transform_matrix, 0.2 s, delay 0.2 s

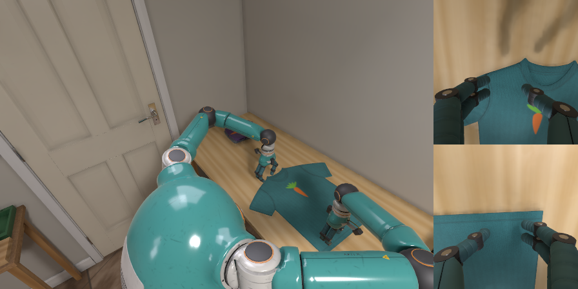R 481 -194 800, -2 0 -100, -100 1 2, 50, tips 0 -34 146, 12 33 147, -12 33 147. L 491 188 827, -1 1 -100, 100 -3 -1, 50, tips 0 34 146, 12 -33 147, -12 -33 147. Base. Camera -81 -427 1654, 37 72 -59, 84 -53 -12
right matrix: -0.014 -1.000 -0.019 0.481 -1.000 0.014 0.003 -0.194 -0.002 0.019 -1.000 0.800; gripper: 0.050; thumb: 0.000 -0.034 0.146; index: 0.012 0.033 0.147; middle: -0.012 0.033 0.147
left matrix: 0.026 1.000 -0.013 0.491 1.000 -0.026 0.006 0.188 0.006 -0.013 -1.000 0.827; gripper: 0.050; thumb: 0.000 0.034 0.146; index: 0.012 -0.033 0.147; middle: -0.012 -0.033 0.147
base: 0.000 0.000 0.000

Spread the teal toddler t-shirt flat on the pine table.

right matrix: -0.014 -1.000 -0.019 0.481 -1.000 0.014 0.003 -0.193 -0.002 0.019 -1.000 0.789
left matrix: 0.028 1.000 -0.013 0.490 1.000 -0.028 0.004 0.188 0.004 -0.013 -1.000 0.795
